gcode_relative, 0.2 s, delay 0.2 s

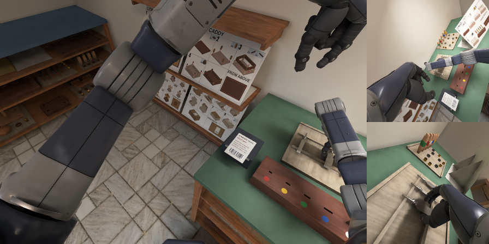R 474 -564 36, -2 -3 -100, -59 -80 4, 36, tips 15 21 124, 24 73 125, 7 72 125, -10 41 66, -21 39 60. L 408 -219 477, 0 0 -100, -27 96 0, 16, tips 15 -25 125, 15 -69 126, 6 -43 74, -10 -40 66, -21 -39 60. Base. Camera 112 1 649, 65 3 -76, 4 -100 0

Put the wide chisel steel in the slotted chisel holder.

T1 G91 G1 X0.0 Y0.0 Z0.0 A0.0 B0.0 C0.0 S34.2
T1 M100 (thumb) 0.0 1.9 -0.4
T1 M100 (index) -0.2 -1.2 -0.4
T1 M100 (middle) -0.5 -2.0 -0.2
